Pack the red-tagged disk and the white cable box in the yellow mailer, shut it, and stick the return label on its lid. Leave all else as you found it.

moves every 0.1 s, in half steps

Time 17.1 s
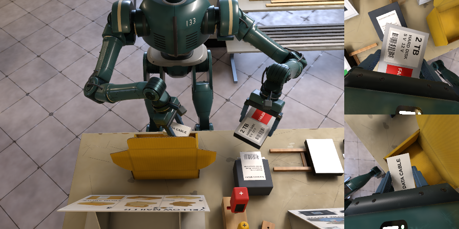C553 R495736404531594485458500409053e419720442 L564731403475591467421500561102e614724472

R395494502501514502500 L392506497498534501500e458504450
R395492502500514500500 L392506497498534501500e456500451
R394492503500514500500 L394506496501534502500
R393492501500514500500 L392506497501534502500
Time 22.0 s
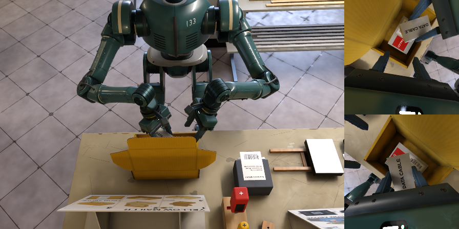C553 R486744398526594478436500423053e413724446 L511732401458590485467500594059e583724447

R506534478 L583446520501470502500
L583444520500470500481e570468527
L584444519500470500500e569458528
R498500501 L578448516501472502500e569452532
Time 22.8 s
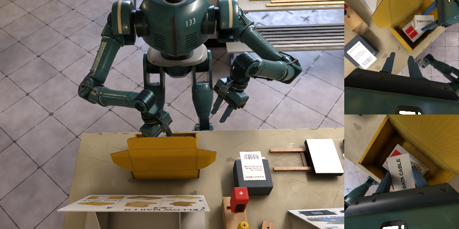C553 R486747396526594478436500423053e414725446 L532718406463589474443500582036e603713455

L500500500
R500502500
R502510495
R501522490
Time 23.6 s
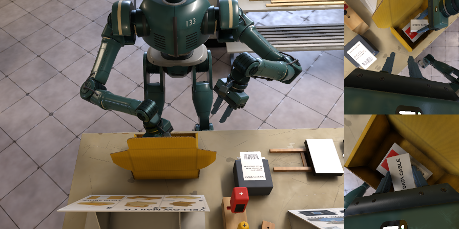C553 R487757394526594478436500423053e414729447 L532718406463589474443500582036e603713455

R500530500
R500524500
R498514501
hold
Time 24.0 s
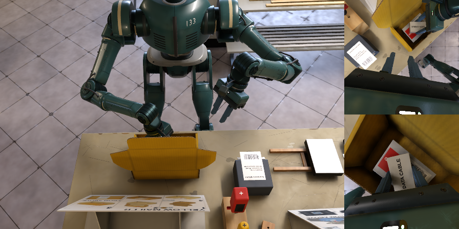C553 R487762394526594478436500423053e414731449 L532718406463589474443500582036e603713455

R500502500
hold
R500502500500502500516
hold
R500502500500500500500
hold
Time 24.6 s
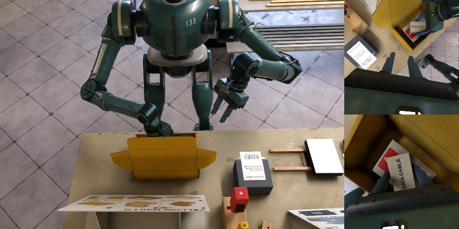C553 R486763394526594478436500424069e414731449 L532718406463589474443500582036e603714455

R500496500 L500500496
R500482500 L502496478500506500500
R500464500 L503492457498516501500
R494440501500496500500 L507488432499526503500
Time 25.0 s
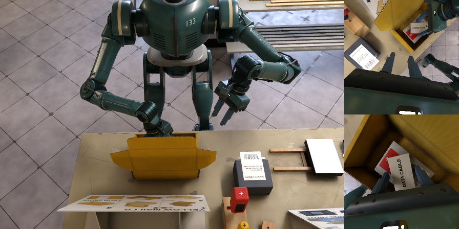C553 R486759394526594478436500423069e414730448 L532717402461589476447500585036e601713454

R486422503500490500492e496470489 L508486413499532503500
R466418505500480500500 L508486408499536503500
R448424506502472499489 L504492417498536504500
R438428508502466499500 L498500432498536504500
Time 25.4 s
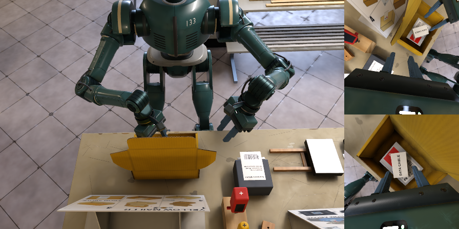C553 R480743395529594481446500416055e410723447 L534714383454588487470499595036e591707446

R436428509500464500495 L496508447498536504500
R434428505500466500500e462452506 L493516460498538504500
R431428500500468500496e460440507 L492518470498534504500
R428430495500472500500e459432509 L493512483498522501500
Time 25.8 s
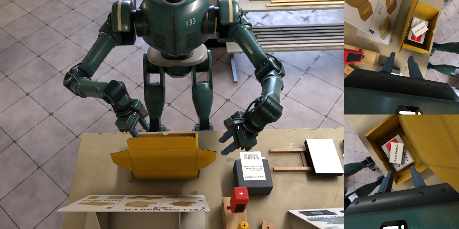C553 R467729396532594488467500406046e401712448 L533716375449586497494499600036e580701441

R425432490500476500500e463428512
R426436480500482500500e472430511
R428442467500488500495e489436504 Le504502502
R434458448501488502500e509442495
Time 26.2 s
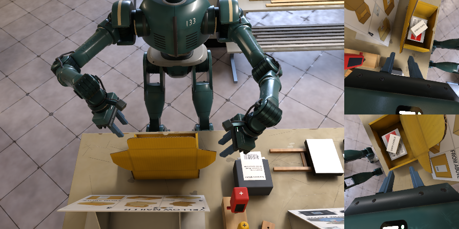C553 R450714392534594494483500401041e395698450 L532717374449586500500500600036e578700440

R443474431501484502495e535452480
R467496425500482500500e557464467
R487514425500480500500
R496518440498484501500
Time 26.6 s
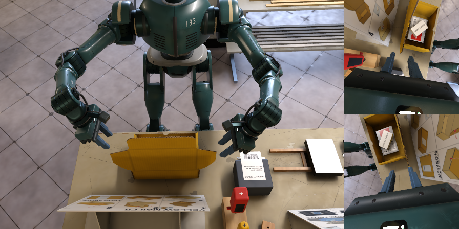C553 R442711377535594500496501400036e406689444 L532717373449586500500500600036e578700440

R499512470
R500506491499498503500
hold
hold
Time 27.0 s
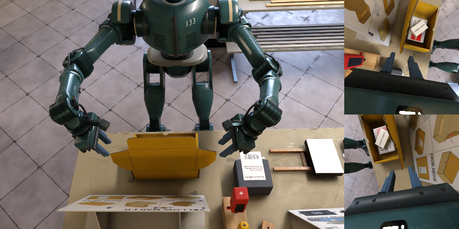C553 R442713373534594501500501400036e412687442 L532717373449586500500500600036e578700440

hold
R511526499 L487516501
R522550499 L476534502
R524556498 L475542500
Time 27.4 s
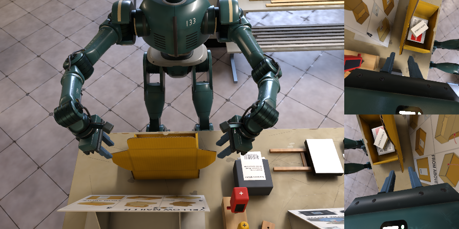C553 R444718373534594500500500400036e411691442 L530720374449586500500500600036e578702440

R518544499 L478536501
R513534499 L480530502
R510528501 L485524502
R507516501 L491516500
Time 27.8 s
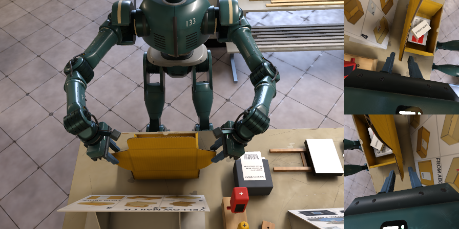C553 R447726372534594500500500400036e410695442 L526727374449586500500500600036e577707440

hold
R500500500
R500500500500500500464 L500500500500500500464
hold
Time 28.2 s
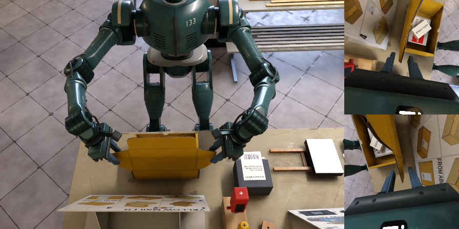C553 R448727372534594500500500400032e410696442 L525728374449586500500500600030e577707440

hold
hold
hold
hold
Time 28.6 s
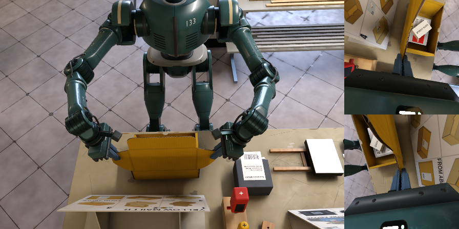C553 R448727372534594500500500400003e410696442 L525728374449586500500500600003e577707440

hold
hold
hold
R499500503500508500500 L500498504500492500500
R498500505500518500500 L499498507500482500500
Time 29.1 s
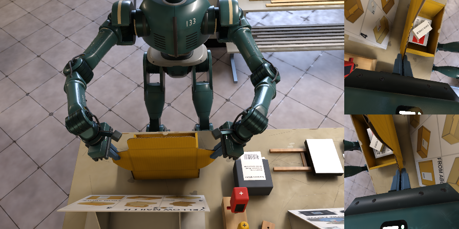C553 R448727373534594499496500400002e409696442 L525728374449586498495500600002e578708441

R500500509500530500500 L498498513498472501500
R501500513500536500500 L497498515498464501500
R503500514500540500500 L495498516499462503500e531530519
R503500514500540500500 L495498516501462502500
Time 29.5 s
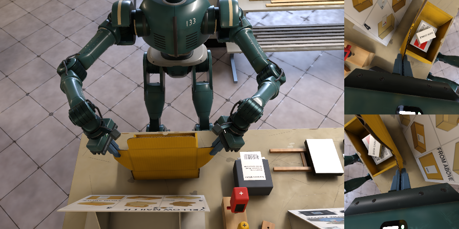C553 R448727375532594490470500404002e402699446 L525728377451586485470500595002e585713444

R505498513500540500500 L493498516501462502500
R505498513500540500500 L493498516498460501500
R507500512502540499500 L490498515498460501500
R509500511502538499500 L490498515500462500500
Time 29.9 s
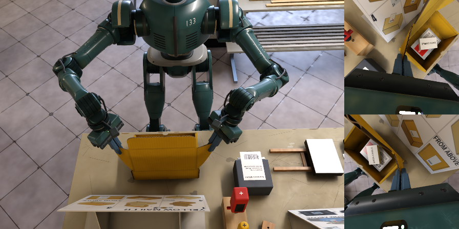C553 R449727378528594481444500417002e397700449 L523728381458586471444500583002e589716447

R509500511502538499500 L489496513500462500500
R511498512500540500500 L489496513498462501500
R511498512501540502500 L486496512498462501500
R512500509501538502500 L485498511500462500500
